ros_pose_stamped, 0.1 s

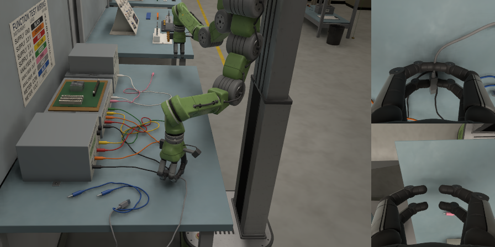R 253 -545 86, 0 0 -100, -1 100 0, 20, tips 19 -18 131, 18 18 131, -18 18 130, -18 -18 131. L 307 455 17, 0 0 -100, 47 88 0, 0, tips 19 6 129, 18 -3 129, -18 -11 127, -18 13 130. Base. Camera 354 1445 781, -7 -87 -49, -100 5 5
right_pose: {position: {x: 0.2529, y: -0.5447, z: 0.0860}, orientation: {x: 0.005, y: -1.000, z: 0.000, w: 0.001}}
right_gripper: {position: 0.0202}
right_thumb: {thumb_x: 0.0186, thumb_y: -0.0179, thumb_z: 0.1307}
right_index: {index_x: 0.0184, index_y: 0.0183, index_z: 0.1307}
right_middle: {middle_x: -0.0184, middle_y: 0.0184, middle_z: 0.1303}
right_ring: {ring_x: -0.0184, ring_y: -0.0180, ring_z: 0.1305}
left_pose: {position: {x: 0.3070, y: 0.4552, z: 0.0173}, orientation: {x: 0.245, y: 0.970, z: -0.002, w: 0.001}}
left_gripper: {position: 0.0000}
left_thumb: {thumb_x: 0.0187, thumb_y: 0.0057, thumb_z: 0.1288}
left_index: {index_x: 0.0184, index_y: -0.0034, index_z: 0.1289}
left_middle: {middle_x: -0.0184, middle_y: -0.0115, middle_z: 0.1267}
left_ring: {ring_x: -0.0184, ring_y: 0.0127, ring_z: 0.1296}
base: {forward: 0.0000, left: 0.0000, turn_left: 0.000}

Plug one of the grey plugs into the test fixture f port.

right_pose: {position: {x: 0.2531, y: -0.5443, z: 0.0862}, orientation: {x: 0.005, y: -1.000, z: 0.001, w: 0.001}}
right_gripper: {position: 0.0201}
right_thumb: {thumb_x: 0.0186, thumb_y: -0.0178, thumb_z: 0.1308}
right_index: {index_x: 0.0184, index_y: 0.0187, index_z: 0.1306}
right_middle: {middle_x: -0.0184, middle_y: 0.0185, middle_z: 0.1304}
right_ring: {ring_x: -0.0184, ring_y: -0.0187, ring_z: 0.1308}
left_pose: {position: {x: 0.3161, y: 0.4715, z: 0.0098}, orientation: {x: 0.245, y: 0.969, z: -0.002, w: 0.001}}
left_thumb: {thumb_x: 0.0185, thumb_y: -0.0124, thumb_z: 0.1147}
left_index: {index_x: 0.0184, index_y: 0.0248, index_z: 0.1039}
left_middle: {middle_x: -0.0184, middle_y: 0.0146, middle_z: 0.1087}
left_ring: {ring_x: -0.0184, ring_y: -0.0164, ring_z: 0.1059}
base: {forward: 0.0001, left: 0.0000, turn_left: 0.000}
